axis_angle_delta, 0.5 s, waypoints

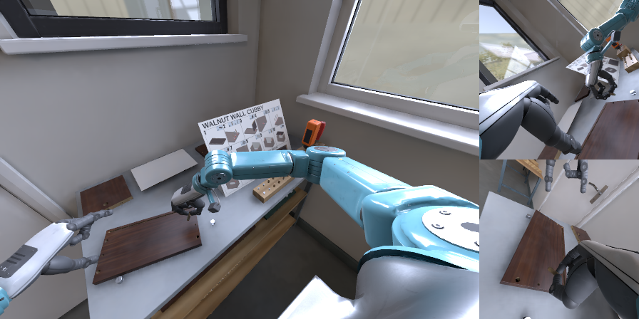R 496 -84 835, 0 1 -100, 62 79 1, 0, tips 18 37 106, 19 54 108, 6 45 64. L 489 111 939, 41 -44 -80, -55 58 -61, 59, tips 15 3 125, 15 -97 126, 6 -44 75. Base. Head -35 39. Camera 168 -49 1300, 63 -45 -63, -58 -82 0

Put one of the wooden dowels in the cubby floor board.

right position: -2.0 3.4 4.1; rotation: 0.62 0.51 -0.60 17.6; gripper: 0.0; thumb: 0.1 0.2 -0.1; index: 0.1 -0.2 -0.1; middle: 0.0 0.0 0.0
left position: -0.2 -7.9 0.2; rotation: -0.59 -0.48 -0.65 19.8; gripper: 2.6; thumb: 0.0 -2.2 0.0; index: 0.0 2.3 0.0; middle: 0.0 0.0 0.0
